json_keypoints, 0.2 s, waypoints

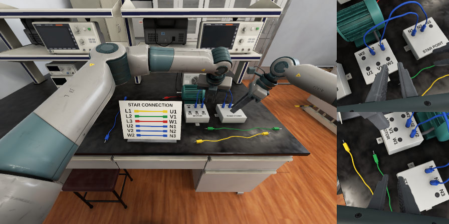R 690 -273 135, 14 36 -92, 93 -37 0, 23. L 697 -141 177, 44 -13 -89, -21 -98 3, 23. Base. Camera 141 8 546, 76 9 -65, 12 -99 0
{"right": {"points": [672.8, -316.8, 245.9, 669.6, -265.2, 135.5, 709.5, -281.0, 135.3]}, "left": {"points": [643.4, -125.5, 283.2, 692.2, -161.5, 177.4, 701.3, -119.7, 176.0]}, "base": [0.0, 0.0, 0.000]}

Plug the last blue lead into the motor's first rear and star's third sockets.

{"right": {"points": [672.3, -316.7, 246.0, 669.4, -265.1, 135.6, 709.2, -281.0, 135.4]}, "left": {"points": [643.1, -125.7, 283.4, 691.9, -161.7, 177.7, 701.0, -119.9, 176.3]}, "base": [3.1, -0.1, 0.025]}
